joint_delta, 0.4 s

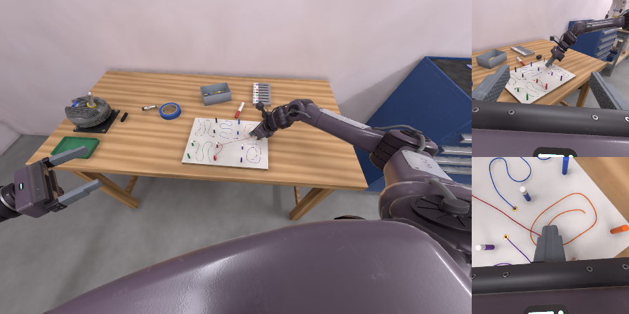R joints 49 51 -64 78 -43 -8 -117, 624 -251 40, 47 34 -81, 59 -81 0, 0. L joints -27 55 34 114 -56 47 -138, 422 259 305, 37 -93 -7, -93 -37 1, 110. Torso joints 762. Camera 122 -20 660, 53 -16 -83, -29 -96 0

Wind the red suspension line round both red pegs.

R500500500500500500500516
